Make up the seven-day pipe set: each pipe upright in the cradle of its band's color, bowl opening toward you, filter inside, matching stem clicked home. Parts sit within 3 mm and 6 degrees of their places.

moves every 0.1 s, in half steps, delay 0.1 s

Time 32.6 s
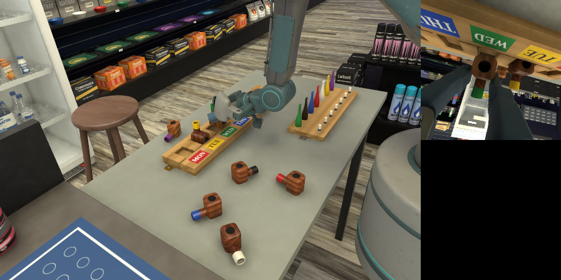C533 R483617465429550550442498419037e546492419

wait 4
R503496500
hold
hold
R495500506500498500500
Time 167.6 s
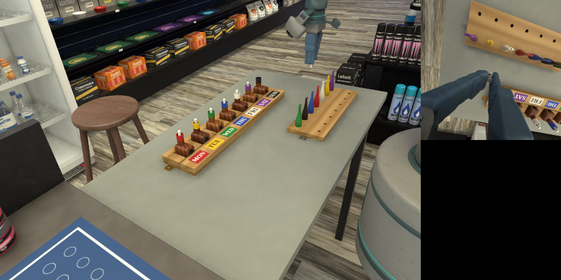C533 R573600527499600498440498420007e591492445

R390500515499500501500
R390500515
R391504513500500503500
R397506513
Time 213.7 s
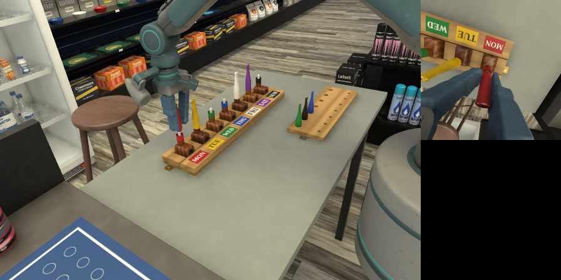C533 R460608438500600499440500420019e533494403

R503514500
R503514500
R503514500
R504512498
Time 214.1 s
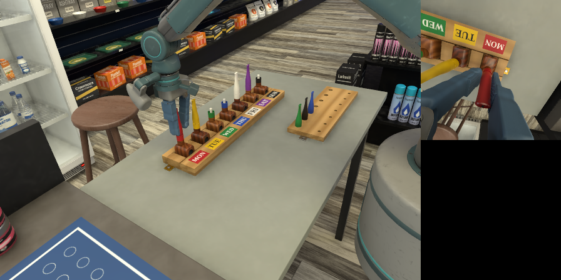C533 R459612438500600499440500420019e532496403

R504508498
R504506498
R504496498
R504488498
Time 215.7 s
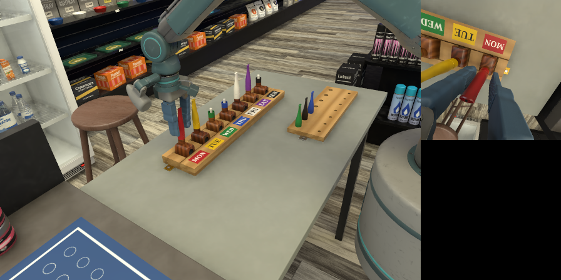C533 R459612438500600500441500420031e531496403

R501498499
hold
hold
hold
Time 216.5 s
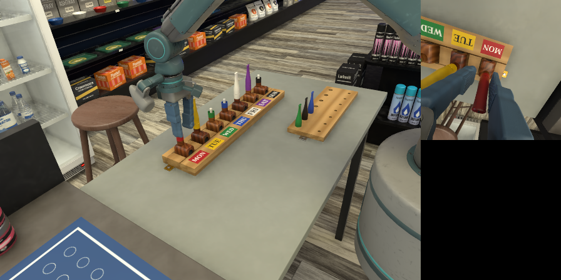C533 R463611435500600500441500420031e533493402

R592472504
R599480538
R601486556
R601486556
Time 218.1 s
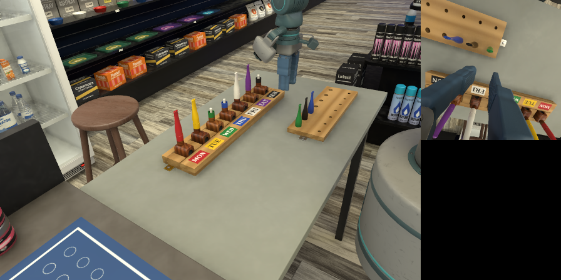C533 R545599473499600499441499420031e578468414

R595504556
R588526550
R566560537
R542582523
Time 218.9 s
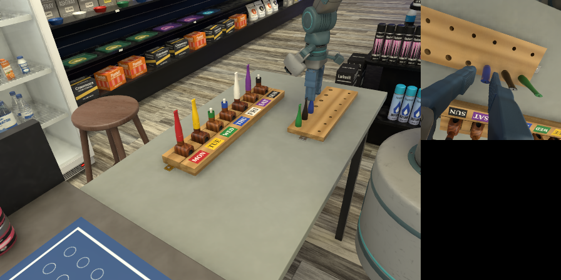C533 R568618487500600499441499419031e587478431

R500512497
hold
hold
hold
hold
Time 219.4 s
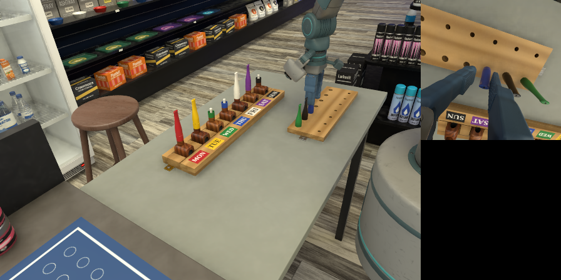C533 R568621487500600500441500419031e586480433

R498498496
R496498496
hold
hold
hold
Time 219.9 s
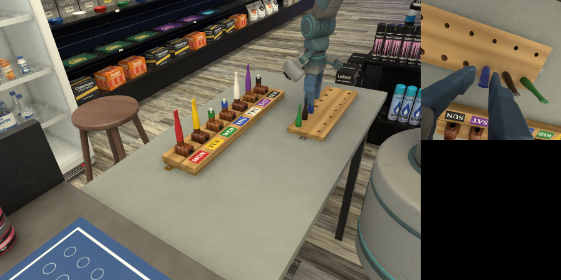C533 R568621487500600500441500419031e585480433

R501510496
R503524497
R503534497
R501534499
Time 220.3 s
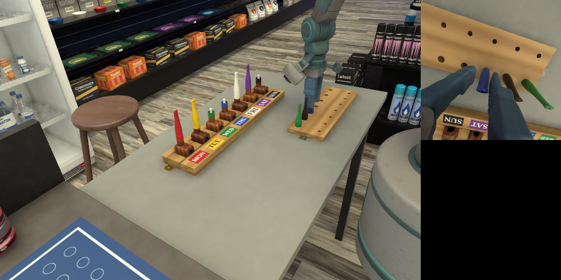C533 R568625486500600500441500419031e585482435

R501524499
R501512499
hold
hold
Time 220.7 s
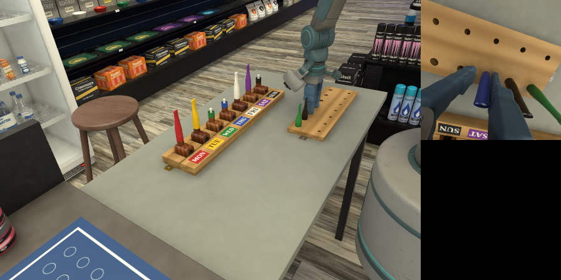C533 R568630487500600500441500420031e584485438

R499496499500500500469
hold
R500498497
hold
hold
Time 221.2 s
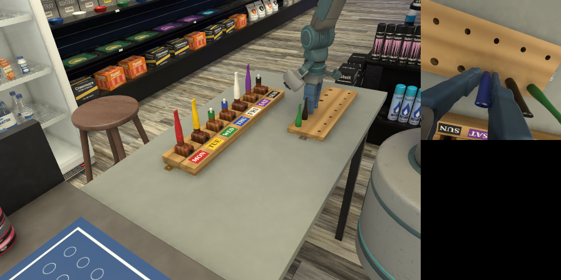C533 R568630487500600500441500420020e584485438

hold
R500482497
R498462496
R496432496
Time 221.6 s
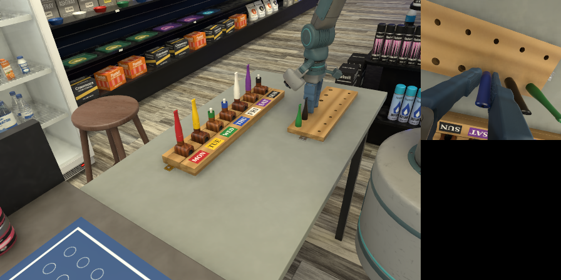C533 R568628487500600500441500420019e585485437

R490408496
R473398497
R450402495
R425422493
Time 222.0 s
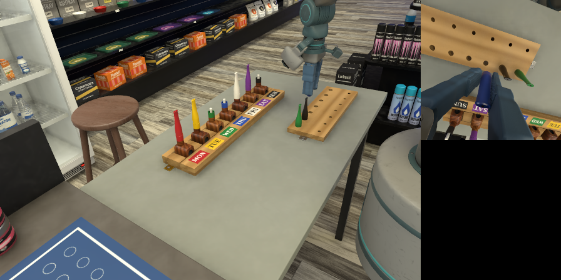C533 R564609486500600500441500420019e586475427

R405446490
R393474488
R389492487499500501500
R386504487
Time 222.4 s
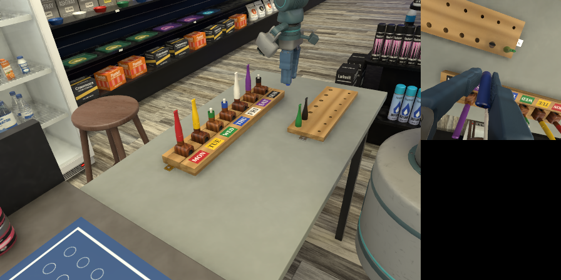C533 R544599485501600500441500420019e579473421

R386506487
R386508487
R388508488500500503500
R389510492
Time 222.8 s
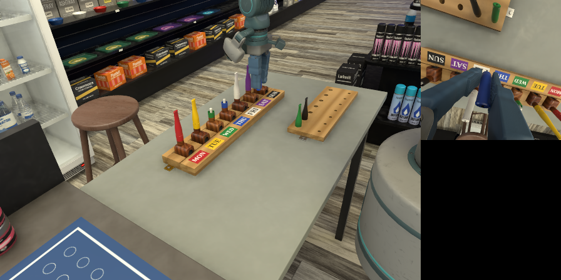C533 R519601482501600499440500420019e567478422

R397512499
R412514506
R432514511500500503500
R458510513
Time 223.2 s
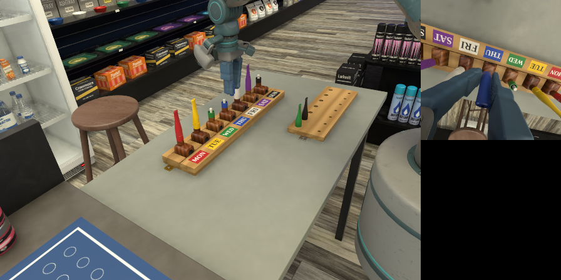C533 R499604483500600499440500420019e555488424

R478506512500500503500
R492502506
hold
hold
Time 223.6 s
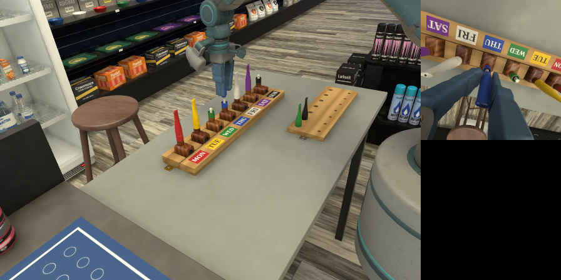C533 R494606485499600499440499420019e551493426

hold
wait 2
R504498501
hold
hold
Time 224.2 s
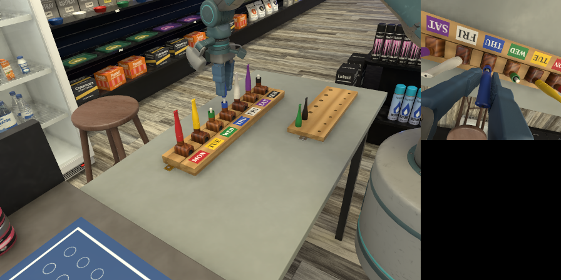C533 R494606485499600499440499420019e551493426

hold
R503498497
R504500496501500499500
R503500494
R501502496
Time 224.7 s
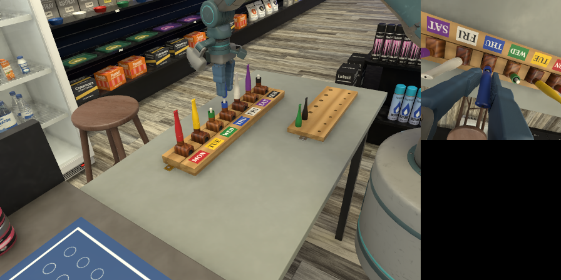C533 R494606485500600499440499420019e551493426

R501508499
R503512500
R503514500
R503512500
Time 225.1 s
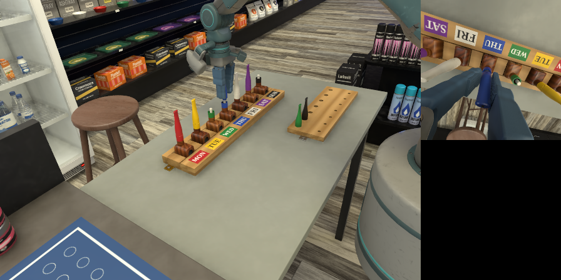C533 R494609485500600499440499420019e550494426

R501514499
R501514499
R501514499
R504516498
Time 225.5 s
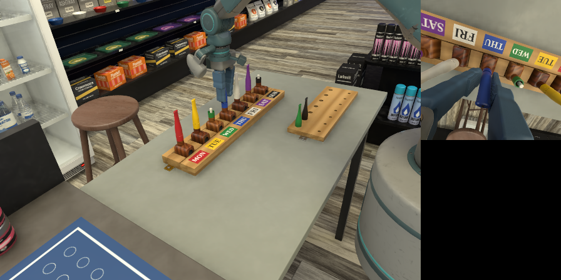C533 R494612485500600500441500420019e550495427

R503508500
R504506498
R504496498
R504486498
hold
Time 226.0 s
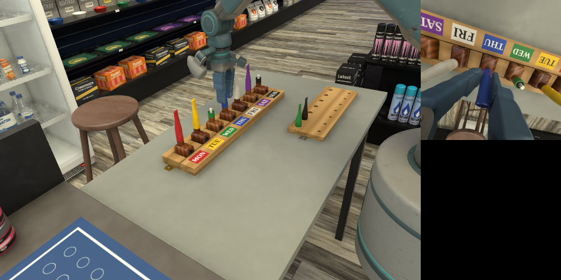C533 R494612485500600499441499420019e549496427

hold
R503494497
hold
hold
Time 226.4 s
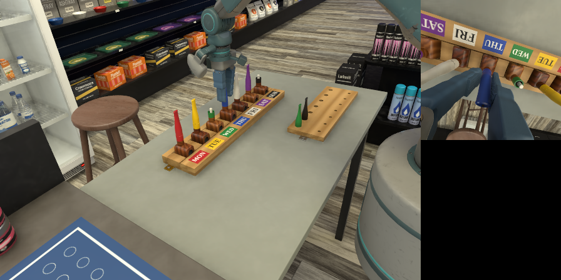C533 R494611485500600500441499420019e550495427

hold
R501496499
hold
R501496499
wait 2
R501502499
R501508499500500500511
R500506497
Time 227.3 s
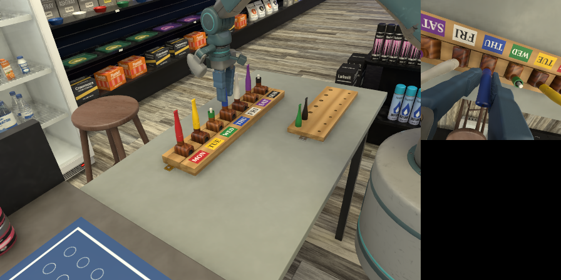C533 R494611484500600499440499420019e550495427

hold
R501496496
hold
R501498499
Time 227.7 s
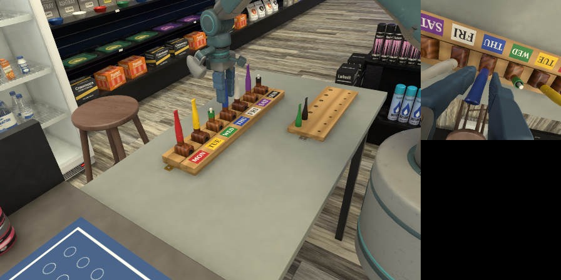C533 R494612484500600499440500420030e549495427

hold
hold
hold
hold
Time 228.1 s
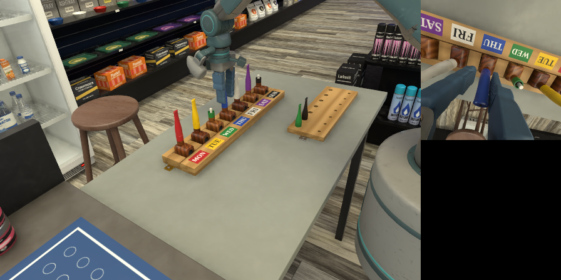C533 R494612484500600499440499420030e549495427

R514492491
R529486481
R553472473
R577464471
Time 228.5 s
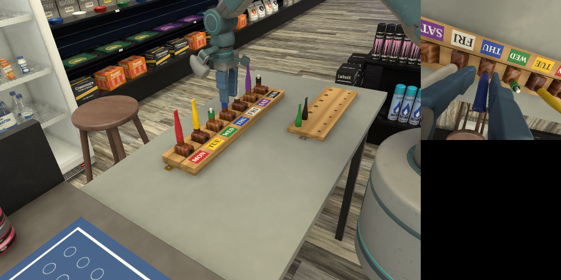C533 R498611482500600500441499420030e551493426

R597462478
R606468487
R610476494
R612482495
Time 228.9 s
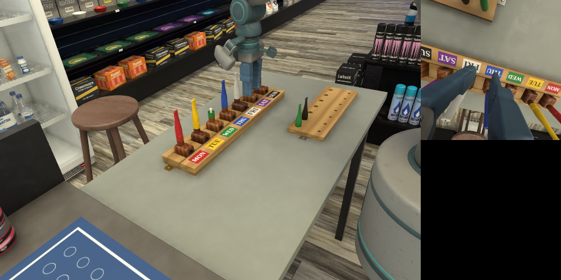C533 R518604478499600500440499420030e563480421

R612486495
R613490494
R613498494
R607512494501500499500
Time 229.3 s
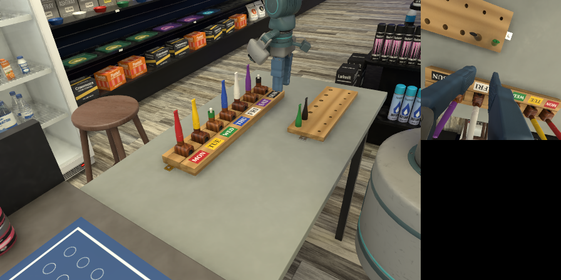C533 R542602477499600500441499420030e576472418

R590540494
R569564496
R540572499
R517564497
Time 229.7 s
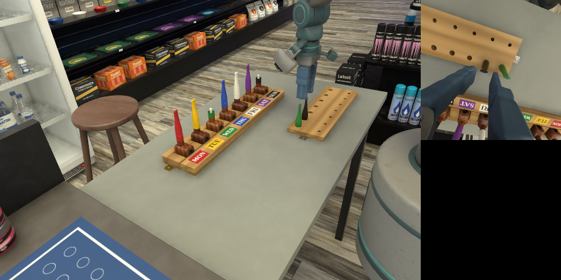C533 R559612476499600500441499420031e583472421

R504544496
R501526496
R500510497
hold
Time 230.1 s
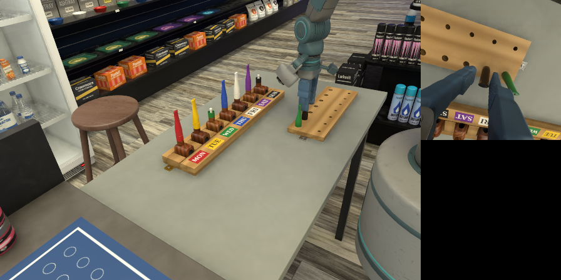C533 R560621476500600500441500420030e581477428

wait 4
R499498499
hold
hold
R500498497
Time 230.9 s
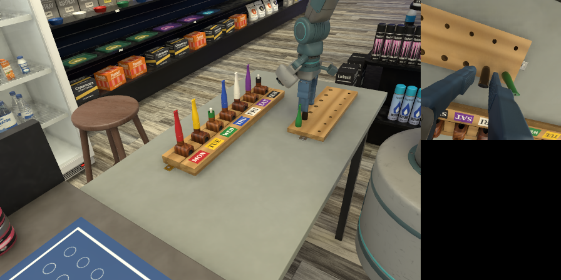C533 R560621476500600500441500420030e581477428

hold
R500506497
R503520497
R503530497
R501534499
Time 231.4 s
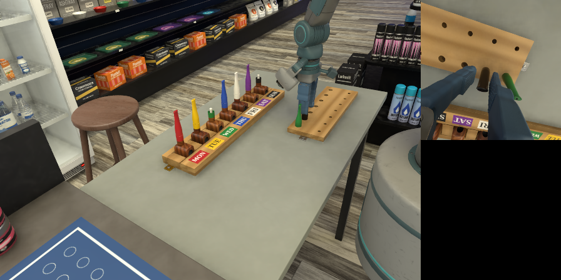C533 R560624476500600500441500420030e580478429

R500530497
R501516499
R501504499
hold
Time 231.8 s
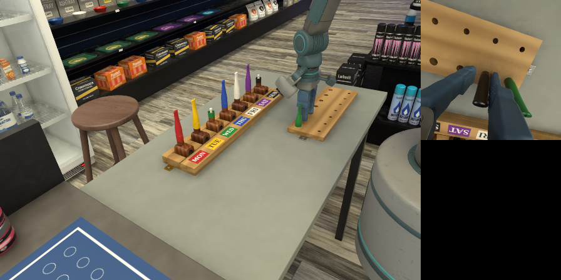C533 R560630476500600500441500420030e579482433

hold
R499498499500500500470
hold
R501498499
hold
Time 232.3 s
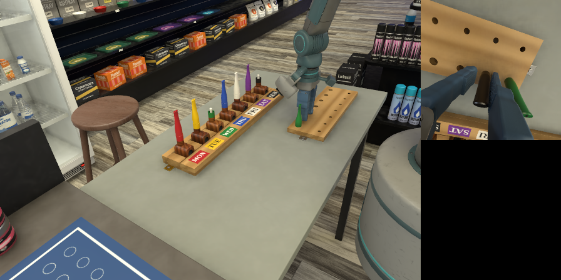C533 R560630476500600500441500420022e579482433

hold
hold
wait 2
R500484497
R499466499
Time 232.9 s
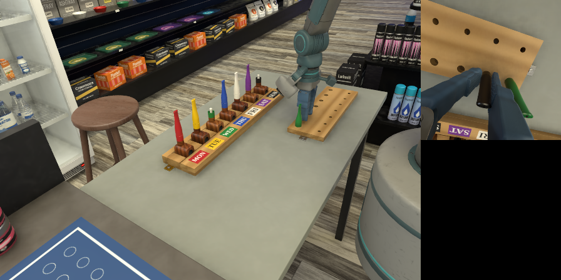C533 R561630476500600500441500420019e579482433

R495438506
R489420517
R475428548
R463450575
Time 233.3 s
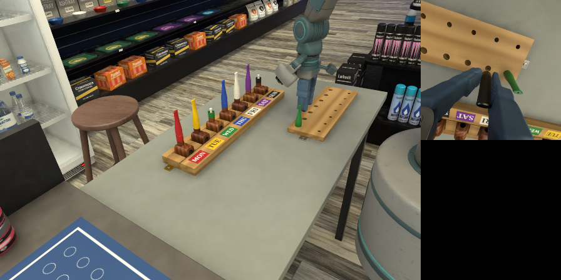C533 R559618478499600500441500420019e581476427

R453468591
R452474595
R452476595
R453476593501500501500
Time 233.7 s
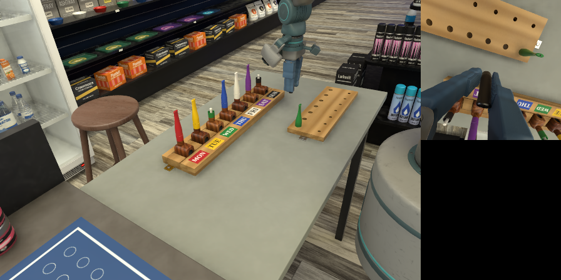C533 R550610496500600499441499420019e579482432

R452476592
R451478591500500503500
R450484585
R453492577
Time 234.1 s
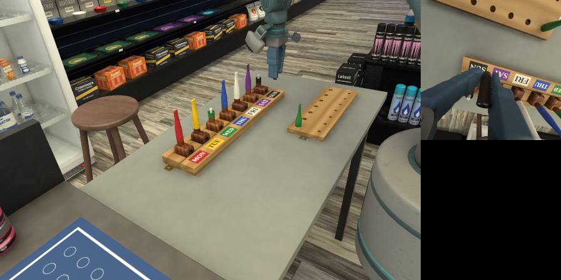C533 R540605517499600498440498420019e574494442

R457498558
R463502539
R474504522
R485504510
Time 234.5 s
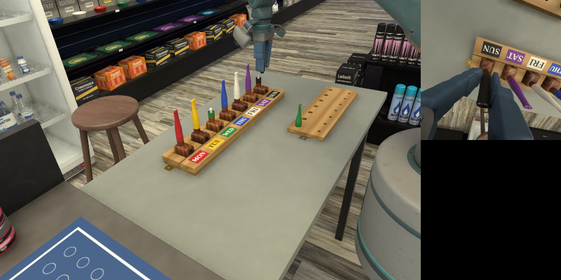C533 R531605530499600498440498420019e569509450

R493500504
hold
R500498497
hold
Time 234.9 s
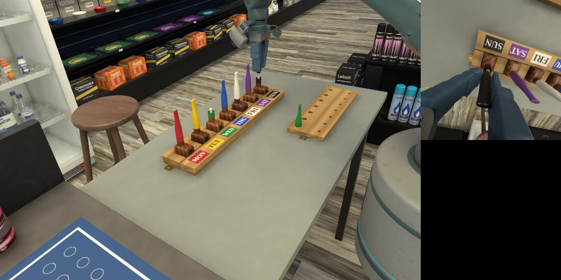C533 R529606532499600499440498420019e568512451

hold
R500498494499500501500
R501500493
R501502493499500501500
R500504494
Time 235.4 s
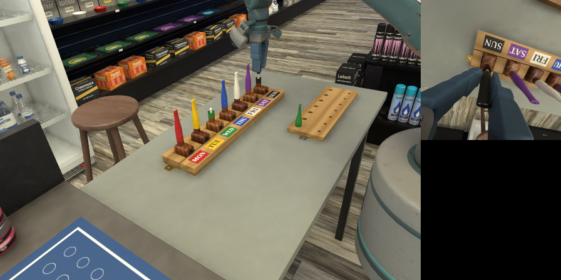C533 R529606532498600498440497420019e568512451

R500508497
R500512497
R500512497
R500512497
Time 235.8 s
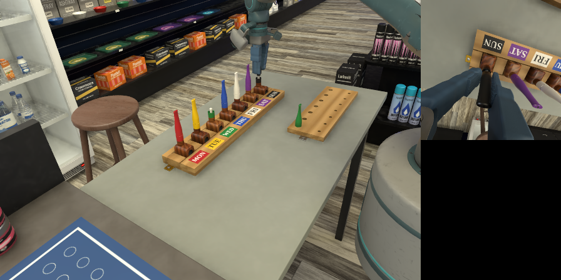C533 R529608532498600498440497420019e568513451

R500514497
R500516497
R500514497
R500512497
